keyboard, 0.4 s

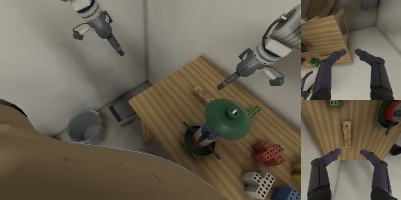R 273 403 303, -12 98 16, -82 -1 -57, 50, tips 0 -34 146, 0 33 147. L -115 359 424, 30 94 16, -45 0 89, 21, tips 0 19 146, 0 -19 146. Base. Head 23 60. Camera 592, 0 87 50, 100 0 0

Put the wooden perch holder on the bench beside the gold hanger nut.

R> d5 f79 w21 i1 q3 j1
